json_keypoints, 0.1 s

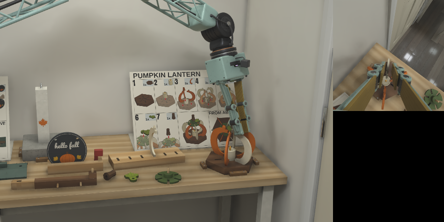R 1098 185 152, 19 -32 -93, -87 -50 -1, 21. Camera 496 -1326 728, 21 93 -31, 98 -22 2
{"arm": {"points": [1075.1, 223.8, 263.5, 1115.9, 195.5, 152.3, 1080.4, 175.0, 152.1]}}

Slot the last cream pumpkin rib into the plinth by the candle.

{"arm": {"points": [1047.1, 246.7, 297.2, 1087.2, 217.5, 186.0, 1051.1, 198.3, 185.6]}}
